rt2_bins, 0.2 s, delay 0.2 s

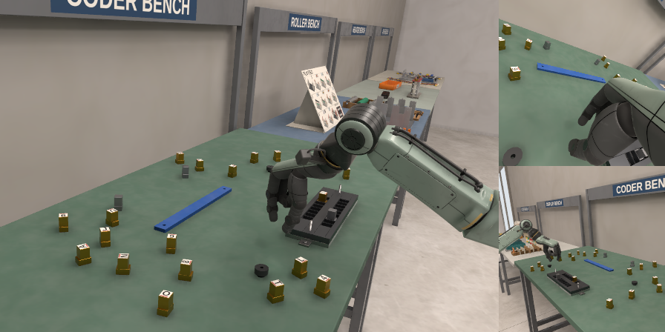R 495 -52 939, 10 4 -99, 76 -64 5, 15, tips 20 32 149, 20 80 150, 8 52 89, -14 49 79. Base. Camera 290 787 1323, 30 -90 -31, -93 -35 9

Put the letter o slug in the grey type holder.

0 140 161 128 131 126 104 222 128 128 128 128 128 128 128 128 128 128 128 128 128 128 128
